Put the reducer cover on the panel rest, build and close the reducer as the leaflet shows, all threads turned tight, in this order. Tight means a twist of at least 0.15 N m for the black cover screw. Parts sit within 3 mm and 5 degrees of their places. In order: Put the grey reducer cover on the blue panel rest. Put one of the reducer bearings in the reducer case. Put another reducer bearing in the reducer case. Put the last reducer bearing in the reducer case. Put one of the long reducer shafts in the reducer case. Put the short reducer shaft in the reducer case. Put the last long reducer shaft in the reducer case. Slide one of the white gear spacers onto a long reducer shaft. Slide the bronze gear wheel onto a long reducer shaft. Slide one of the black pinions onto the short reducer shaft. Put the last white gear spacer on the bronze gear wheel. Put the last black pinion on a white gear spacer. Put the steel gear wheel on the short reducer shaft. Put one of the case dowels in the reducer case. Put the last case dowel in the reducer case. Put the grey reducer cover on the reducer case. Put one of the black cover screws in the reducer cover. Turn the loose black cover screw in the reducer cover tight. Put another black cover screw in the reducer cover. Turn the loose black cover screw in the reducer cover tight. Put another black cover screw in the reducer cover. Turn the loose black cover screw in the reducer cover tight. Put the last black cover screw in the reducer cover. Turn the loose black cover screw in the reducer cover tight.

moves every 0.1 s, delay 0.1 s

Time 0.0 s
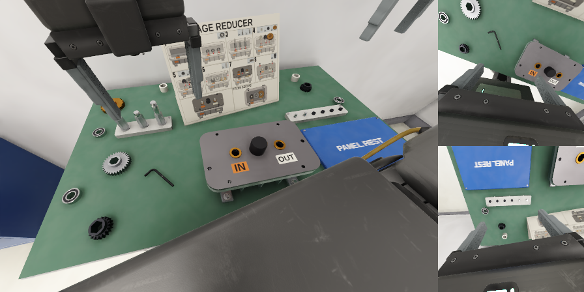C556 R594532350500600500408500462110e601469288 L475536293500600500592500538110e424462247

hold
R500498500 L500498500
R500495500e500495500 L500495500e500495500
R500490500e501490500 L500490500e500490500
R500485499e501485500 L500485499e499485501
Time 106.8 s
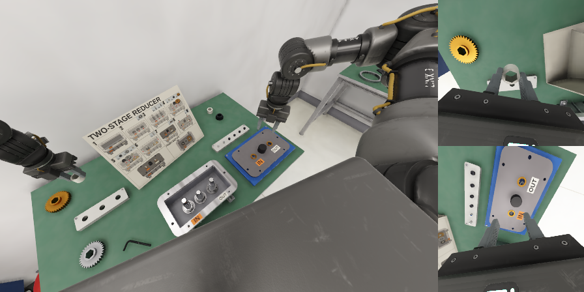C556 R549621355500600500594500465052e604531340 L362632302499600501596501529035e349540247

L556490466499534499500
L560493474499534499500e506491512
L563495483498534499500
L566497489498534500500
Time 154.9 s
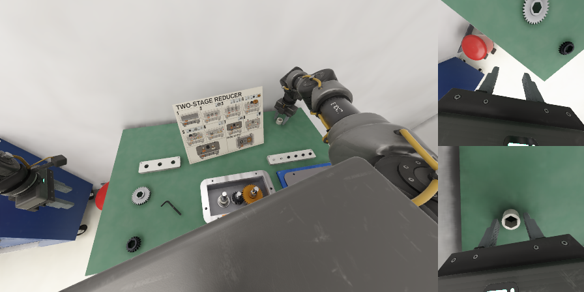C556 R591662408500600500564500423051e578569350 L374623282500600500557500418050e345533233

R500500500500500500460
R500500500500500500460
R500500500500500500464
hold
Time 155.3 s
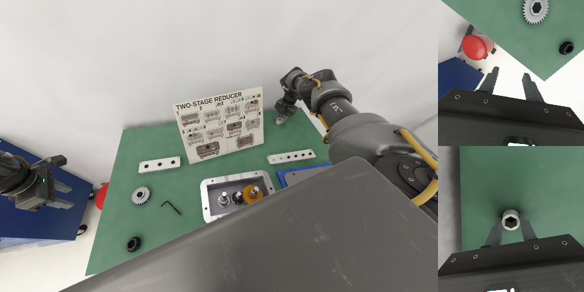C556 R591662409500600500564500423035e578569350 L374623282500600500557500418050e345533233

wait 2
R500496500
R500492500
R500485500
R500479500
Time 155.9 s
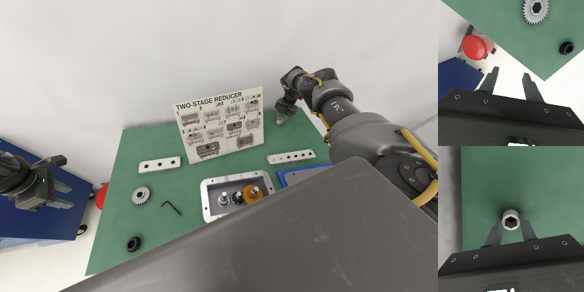C556 R591661409500600500564500423035e578568350 L374623282500600500557500418050e345533233

R500472499
R500467499
R500467499
R499472499
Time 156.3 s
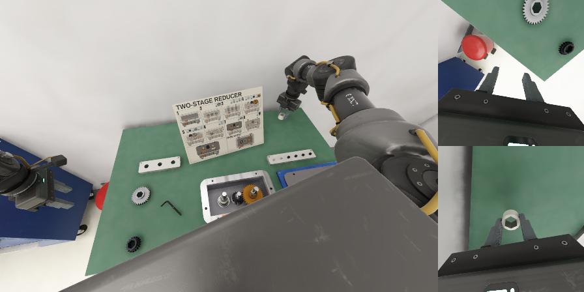C556 R591650409500600500564500423035e584558350 L374623282500600500557500418050e345533233

R500479500
R499486500
R500493500
hold
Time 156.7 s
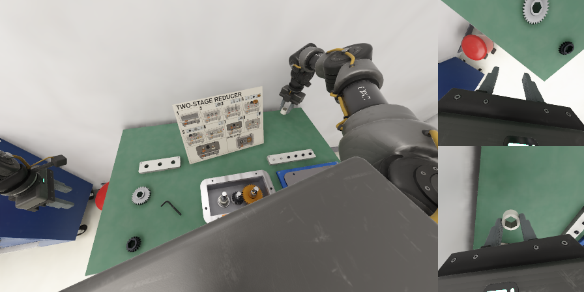C556 R591641409500600500564500423035e587552350 L374623282500600500557500418050e345533233

hold
hold
B496500497
B486500489
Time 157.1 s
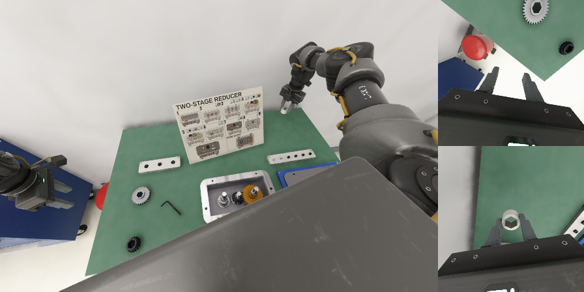C556 R591641409500600500564500423035e587551350 L374623282500600500557500418050e345533233

B471501476
R504498496 B457501464
L504496496 B446502455
B439503451
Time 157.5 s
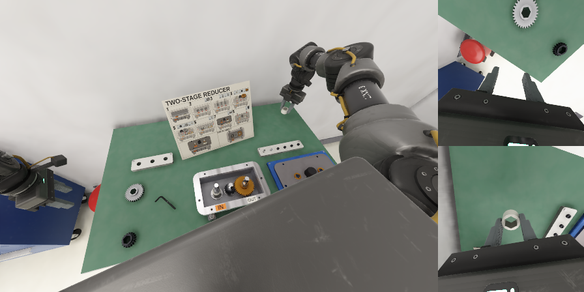C556 R592641408501600499564499423035e585551352 L374623281500600500557500418050e345533232

B438503449
R499499500 L499501500 B442502455
B450502462
B462501470
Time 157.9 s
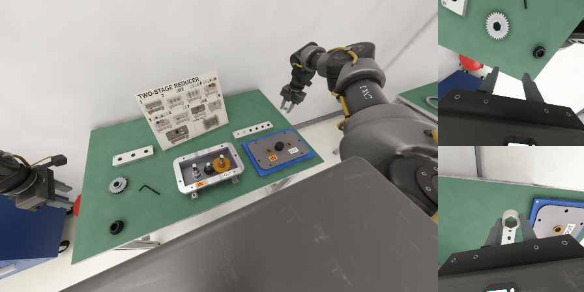C556 R591641409500600500564500423035e584551353 L374623282500600500557500418050e343533234

B477501482
R496502503 L499501502
L498502502
hold
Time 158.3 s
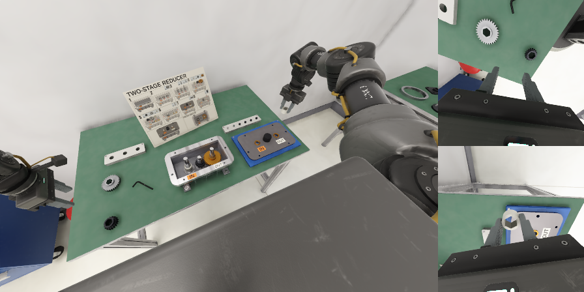C556 R591640409500600500564501423035e587551350 L374622282500600501557501418050e344533234

hold
R502498498
hold
hold
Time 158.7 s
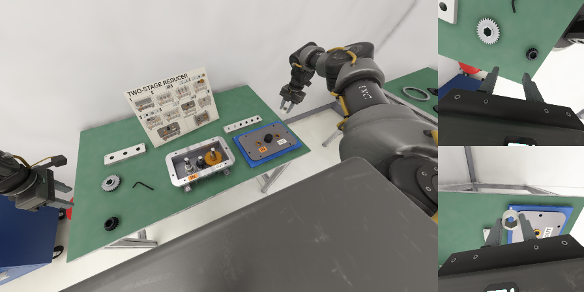C556 R591641409500600500564500423035e587551350 L374623282500600500557500418050e345533233

hold
hold
hold
R497499496
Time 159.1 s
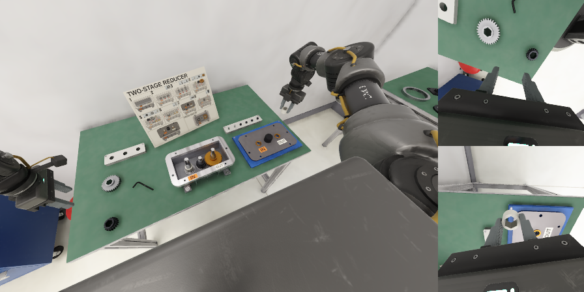C556 R591641408500600500564500423035e587551349 L374623282500600500557500418050e346533232

R491498493500501500500
R482497488500503500500
R474496482500504500500
R464495475500505500500
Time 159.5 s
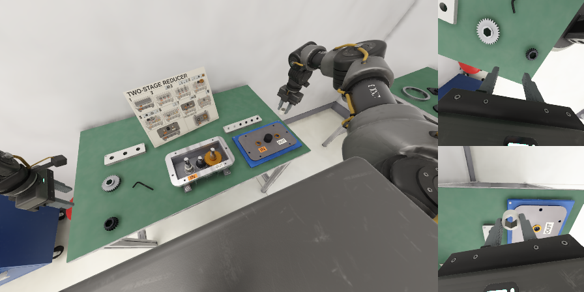C556 R586640405500600500562500422035e591550348 L374623282500600500557500418050e345533233

R457493470500505501500
R451492466500506501500
R448493464499507501500e503491499
R447493463499507500500e493487503
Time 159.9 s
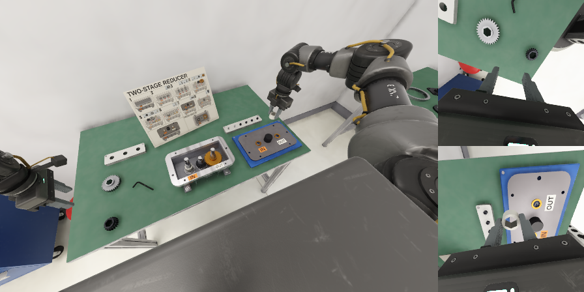C556 R571638395500600501557501418035e599547345 L374623282500600500557500418050e345533233

R447493463499507500500
R446493462499507500500e484489507
R446493462499508501500e477490509
R447492463499508500500e471492511
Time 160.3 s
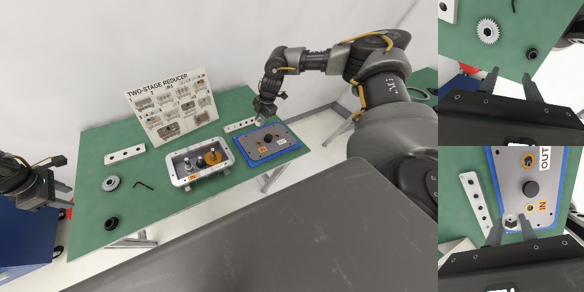C556 R547634378500600501547501412035e595542346 L374623282500600500557500418050e345532233

R447492463499507500500e467490511
R446494463499507500500e459488512
R447494463499507500500e456489510
R446492463500507501500
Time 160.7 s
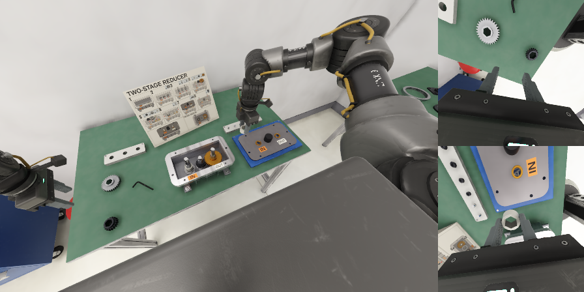C556 R525632363500600500537500407035e581539351 L374623282500600500557500418050e345533233

R448493463500507500500
R450492465499507500500e448488504
R453494467499506500500e448486501
R460494472500505500500e457489499
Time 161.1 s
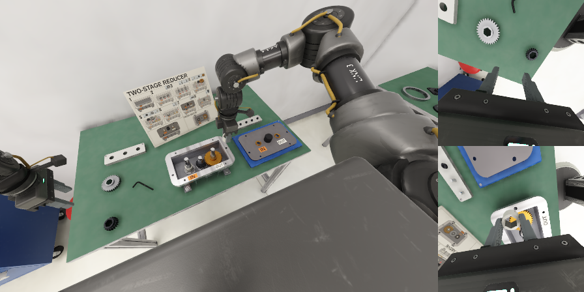C556 R504629348500600500528500404035e561535354 L374623282500600500557500418050e345533233

R469496478500504500500e467497498
R478496485500503501500e478499498
R487498491500502501500e486499498
R495499495
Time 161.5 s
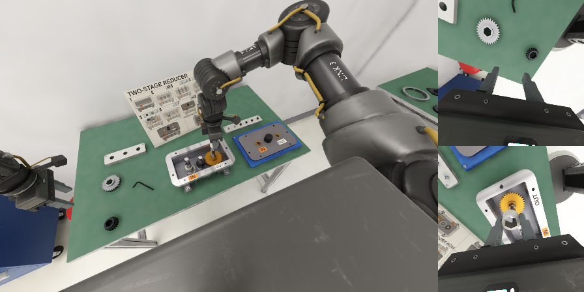C556 R492627340500600501523501403035e546533353 L374623282500600500557500418050e346533233

hold
hold
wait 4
R500505501
R500511501499501499500
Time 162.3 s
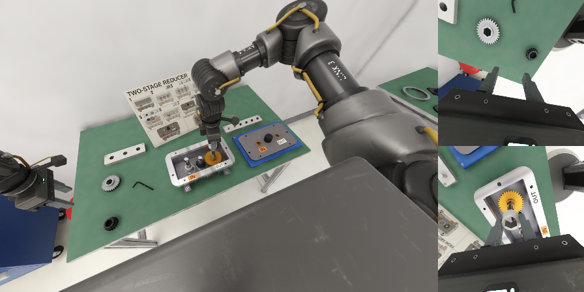C556 R491626339500600500522501403035e545532353 L374623282500600500557500418050e345533233

R500520501
R499528501
R499532500
R500531500
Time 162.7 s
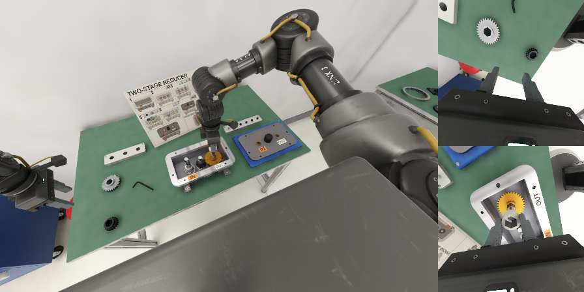C556 R491634339501600499522499402035e543538353 L374623282500600500557500418050e345533233

R501525500
R501517500
R500510499
R500505499
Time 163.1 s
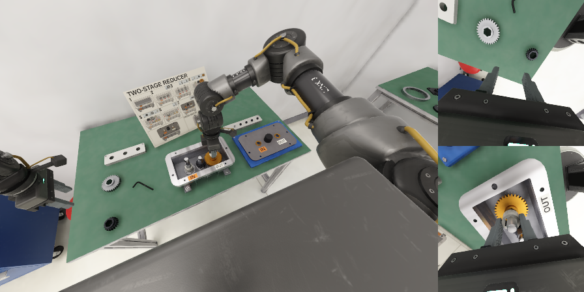C556 R491644339501600499522499402035e542546354 L374623282500600500557500418050e345533233

R501503501
hold
hold
hold
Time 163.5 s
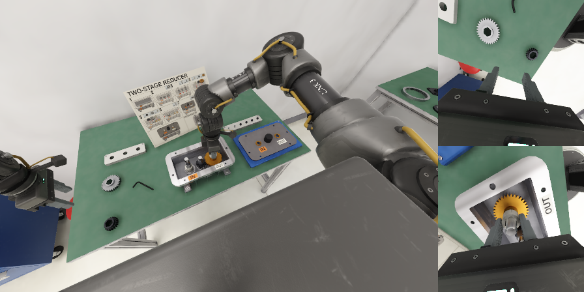C556 R491646339500600499522499402035e542547354 L374623282500600500557500418050e345533233

R501501501
R501503501
R501507501
R501509500
R501509500
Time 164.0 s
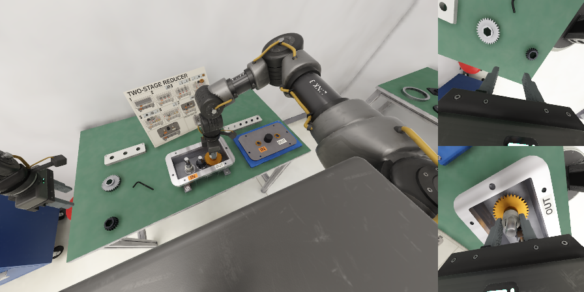C556 R491647339500600499522499402035e542548354 L374623282500600500557500418050e345533233

R500506501
R500503501
hold
hold
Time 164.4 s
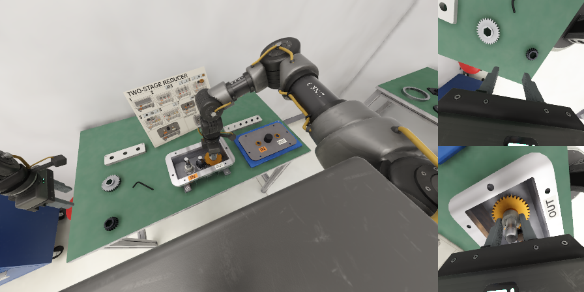C556 R491650339501600499522499402035e541550354 L374623282500600500557500418050e345533233

hold
R501501501500500500513
hold
hold
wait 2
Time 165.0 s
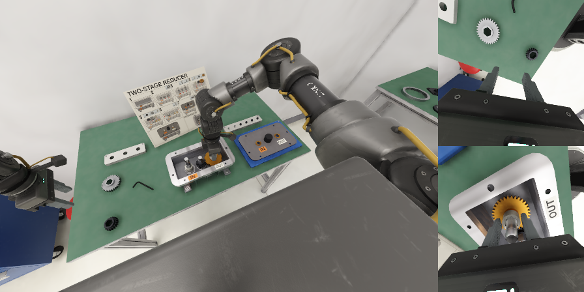C556 R491650340500600500522500402048e542551354 L374623282500600500557500418050e345533233

hold
R499499499
hold
hold
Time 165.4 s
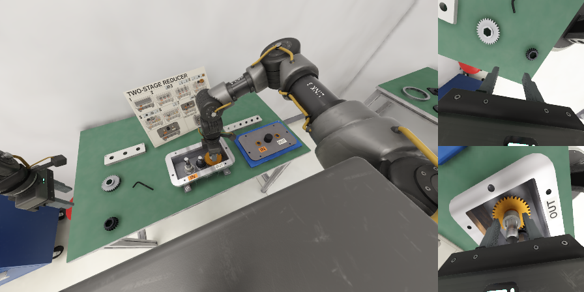C556 R491650340501600500522499402048e541551354 L374623282500600500557500418050e345533233

hold
R501496500e498494501 L503502498
R501492500 L506506494
R500484500 L512511489
R500477499 L517515485
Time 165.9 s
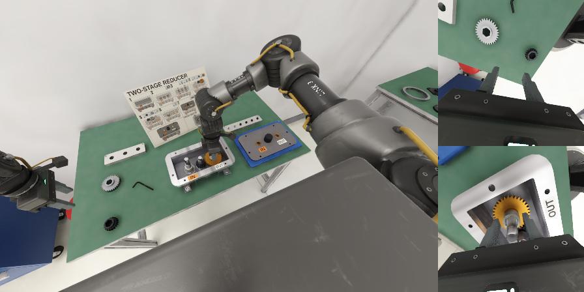C556 R491649339501600500522500402048e541549354 L375624281500600500557500418050e345533233

R500469500 L522519481
R502465503 L524523478500501500500
R503468509 L523522479
R507474516500500500495 L520518482
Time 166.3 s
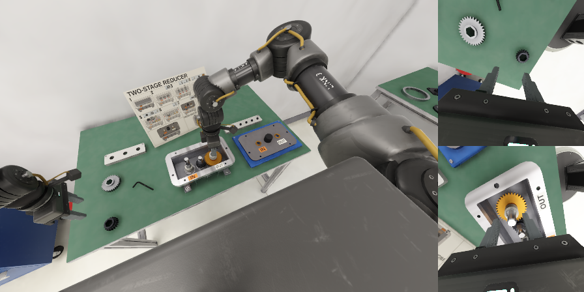C556 R491637340500600500522500402048e543540354 L383632274500600500557500418050e345538234

R510485526500499500500 L515512488
R514496535500499500490e515493500 L510508493
R517508544 L505504497
R520516551500499500495
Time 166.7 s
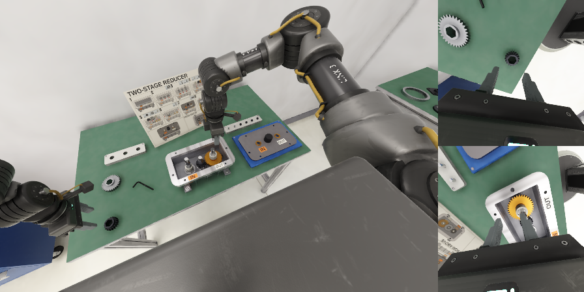C556 R495630350500600500523500403038e549535354 L390637268500600500557500418050e345542237

R522521553
R522521554500499500495
R521521553
R519519549501499500497
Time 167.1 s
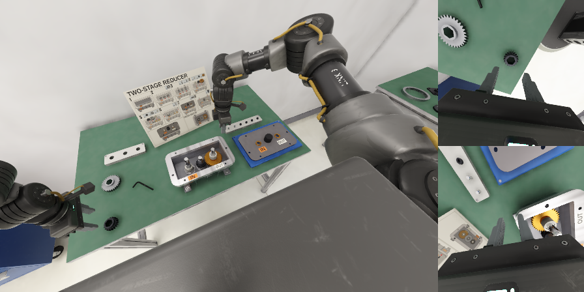C556 R502636368500600499524499403028e554540354 L390638268500600500557500418050e345543237

R516517541
R512513533
R508510522
R506506514
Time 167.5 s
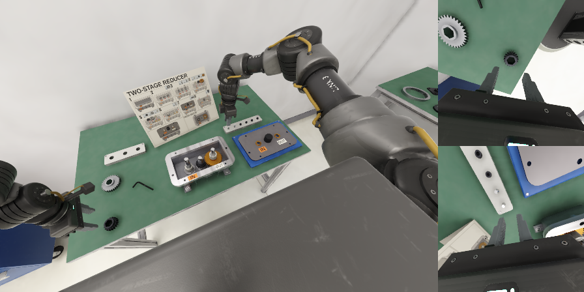C556 R510644388500600499525499403025e552545355 L390638268500600500557500418050e345543236

R503503507
hold
hold
hold
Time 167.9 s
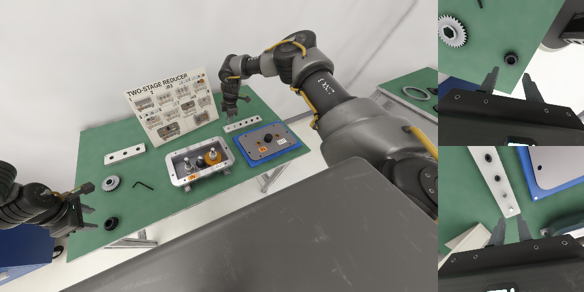C556 R511646392500600499525499403025e551547355 L390638268500600500557500418050e345543236

hold
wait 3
L500505500
L500512500
L500523499e501513506
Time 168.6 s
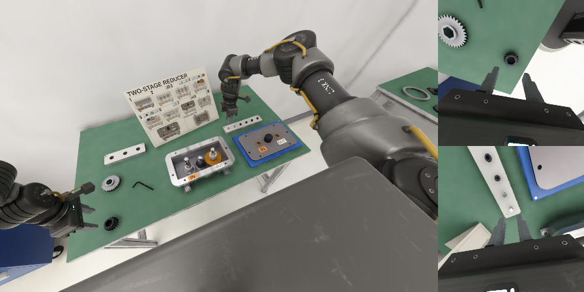C556 R511646392500600500525499403025e551547355 L390638268500600500557500418050e345543237

Re499499500 L499531499e502518506
L499536500
L499536500
L500530500
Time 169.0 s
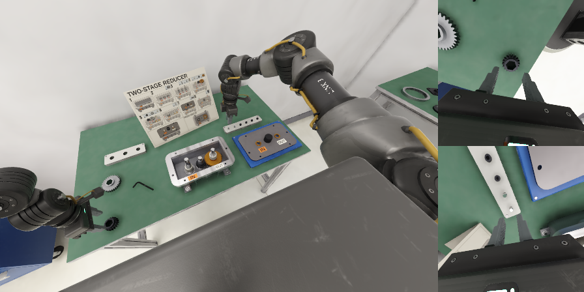C556 R511646392500600500525499403025e551547355 L390650268500600500557500418050e346551239

L500524499
L500516500
L501510500
hold
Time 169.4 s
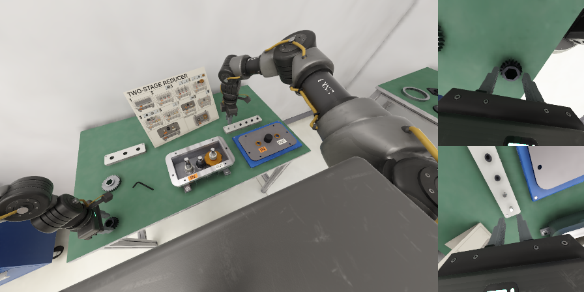C556 R511646392500600500525500403025e551547355 L390661267500600500557500418050e346558240

L500501500
hold
hold
L500500500500500500460
L500500500500500500460
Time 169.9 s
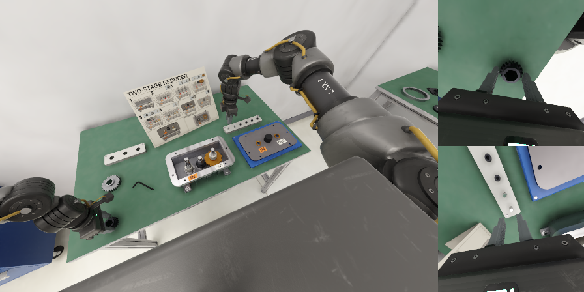C556 R511646392500600500525499403025e551547355 L390662268500600500557500418050e346559240

L500500500500500500460
L501500499500500500460
L500500500500500500464
hold
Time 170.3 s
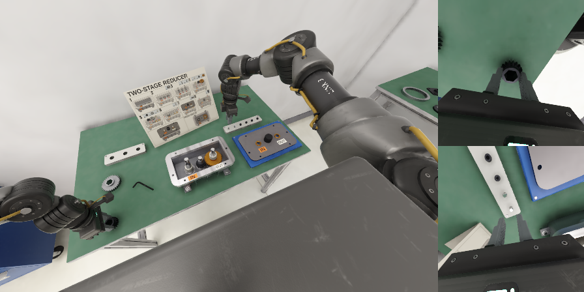C556 R511646392500600500525499403025e551547355 L390662267500600500557500418035e347559240

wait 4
L500496500
L500492500
L501486500
L502481501
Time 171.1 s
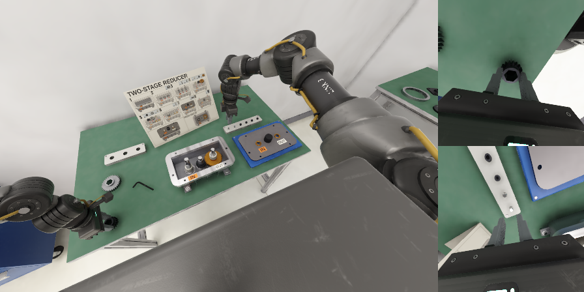C556 R511646392500600500525499403025e551547355 L390660268500600500557500418035e346558239

L507475505e503482510
L514472510
L523472518
L531473525
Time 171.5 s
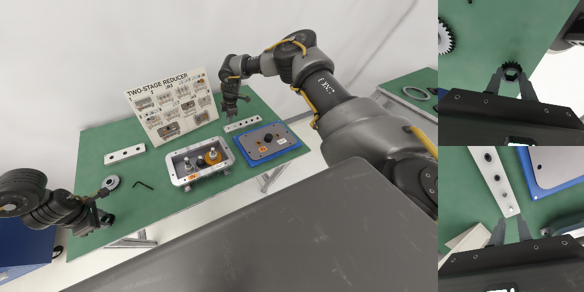C556 R511645392501600500525500403025e551547355 L393651270500600501557500418035e347551243

L539476532
L546478537500501500500
L550480540e543481560
L551481540500501500500
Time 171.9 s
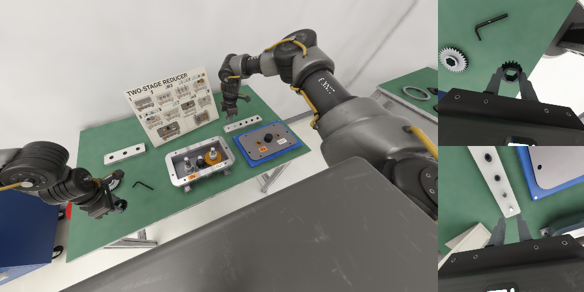C556 R511645392501600500525499403025e551547355 L408641282500600500556500417035e357544263

L551480541
L550480540
L550480540
L550481541500501500500
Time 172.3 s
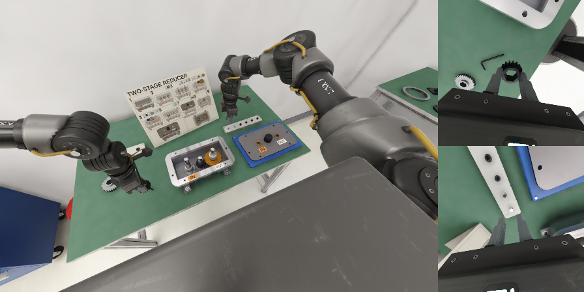C556 R511646392500600500525499403025e550547355 L428633298500600500556500417035e376538283

L550481541e552486529
L549483539e550487524
L544488535e545491519
L537494529e540491514
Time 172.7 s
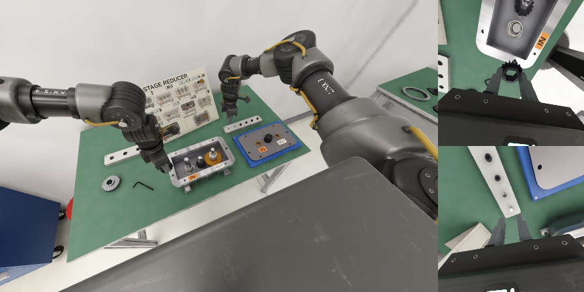C556 R511646392500600500525499403025e551547355 L449626315499600499555500416035e397533295

L527499522501501499500e535491510
L520502516e527495507
L511504509
L505506504
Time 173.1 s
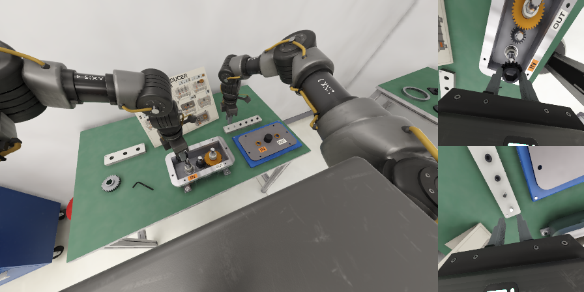C556 R511646392500600500525499403025e550547355 L461625325500600500554500416035e412530300

L501504501
hold
hold
hold
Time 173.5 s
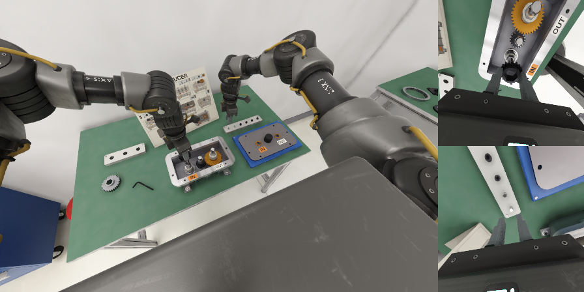C556 R511646392500600500525499403025e551547355 L462627326500600500554500416035e413531300

hold
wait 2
L500504500
L500510500
L500520499
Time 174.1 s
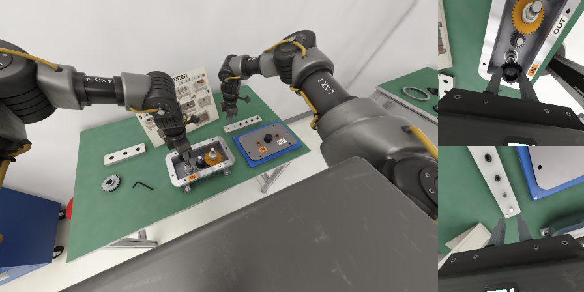C556 R511646392500600500525499403025e551547355 L462628326500600500554500416035e413532301

L500527499500500501500
L500530499
L500528500
L500523500
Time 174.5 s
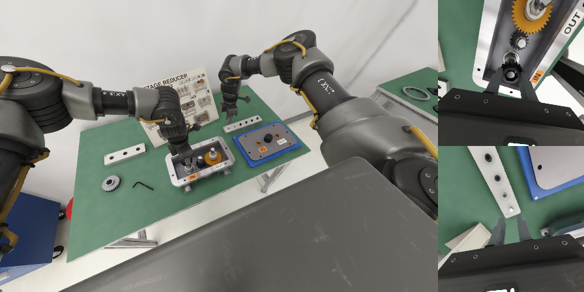C556 R511646392500600500525499403025e551547355 L462639326499600500554500416035e415539302

L500516500
L500509499
L500505499
hold
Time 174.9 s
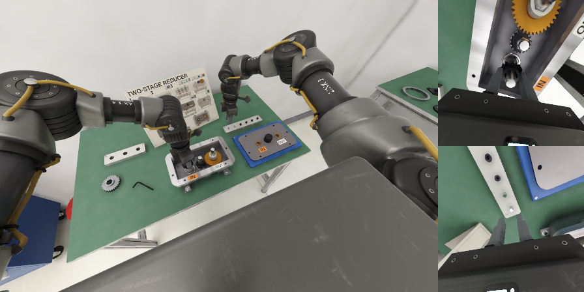C556 R511646392500600500525499403025e551547355 L462645326499600500554500416035e415545302

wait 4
L500499499
hold
hold
hold
L500501499
L500503499
L500506499e501501501
